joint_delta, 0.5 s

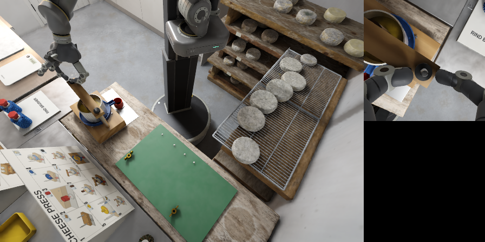R joints 82 31 -7 104 25 40 -3, 158 -609 210, 28 -26 -93, -56 -83 6, 30, tips 0 -28 158, 30 122 159, 0 25 161, -30 120 161. Torso joints 906. Base. Camera 827 -331 856, -44 19 -88, 31 95 5

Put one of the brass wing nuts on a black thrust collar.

R439464481505469517564504t500498500i500502498m500502499r500505496 B500500500
